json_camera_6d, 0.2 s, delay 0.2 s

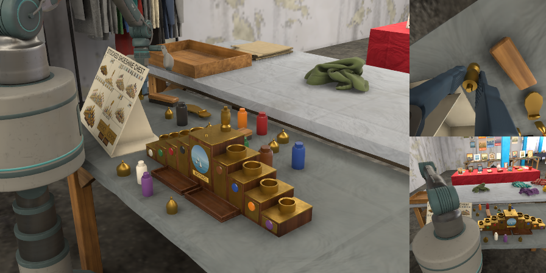R -254 -185 1931, 1 98 18, 100 1 -9, 25. Base. Camera 1340, -3 -92 -38
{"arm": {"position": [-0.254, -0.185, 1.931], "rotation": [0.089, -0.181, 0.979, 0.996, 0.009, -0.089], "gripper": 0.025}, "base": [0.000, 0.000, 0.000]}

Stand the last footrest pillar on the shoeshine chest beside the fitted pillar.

{"arm": {"position": [-0.199, -0.198, 1.833], "rotation": [0.089, -0.178, 0.980, 0.996, 0.012, -0.089], "gripper": 0.000}, "base": [0.000, 0.000, 0.000]}
